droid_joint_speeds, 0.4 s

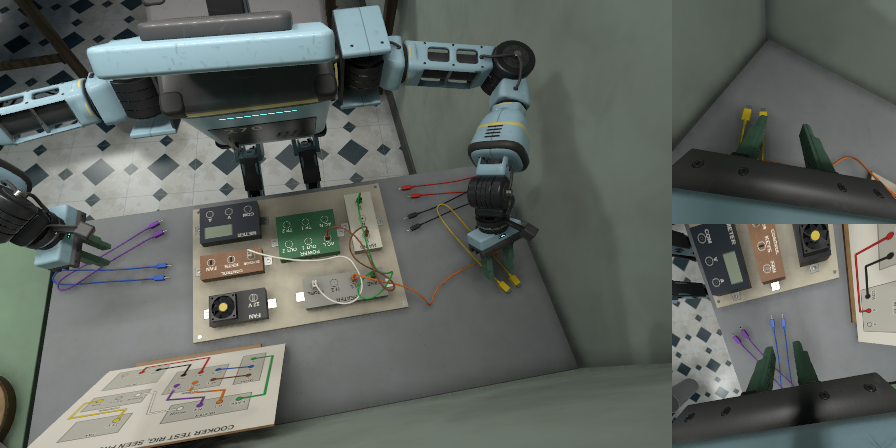R joints 139 78 -94 119 -71 95 -47, 400 -358 224, 1 18 -98, 100 0 1, 25. L joints 114 85 -97 113 50 -56 -120, 538 508 111, 63 21 -75, 31 -95 -1, 46. Torso joints 393. Base. Camera 718 82 932, -40 7 -91, 16 99 0

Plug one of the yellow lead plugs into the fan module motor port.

[0.00, 0.00, 0.00, 0.00, 0.00, 0.00, 0.00, 0.77, -0.34, -0.06, -0.22, -0.34, -0.99, 0.61, 0.79, 0.58, 0.000, 0.000, 0.000, 0.000]
